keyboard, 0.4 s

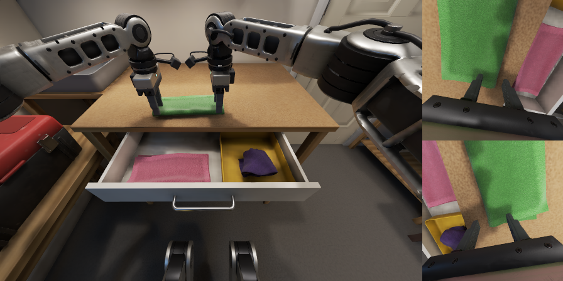R 24 274 431, 1 100 0, -7 0 100, 57. L -182 275 414, 0 100 0, 7 0 -100, 42. Base. Head 0 47. Camera 424, 0 73 68, 100 0 0

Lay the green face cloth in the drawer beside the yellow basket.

R> f24 w2 L> a1 f24
